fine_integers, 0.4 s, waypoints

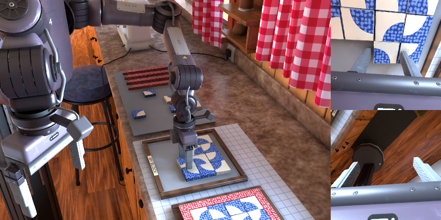R 468 -337 360, 0 0 -100, 0 -100 0, 110. L 493 164 38, 7 -8 -99, 66 -74 11, 60. Base. Camera 826 -625 762, -39 76 -53, 90 44 -2
46814,-33659,36034,-31401,-2,32,11000,49297,16403,3789,28427,10797,619,5959,0,0,0

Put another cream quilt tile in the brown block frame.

46830,-33690,36032,-31394,-3,35,11000,47055,19968,6218,28437,10930,525,5959,-9,8,-3
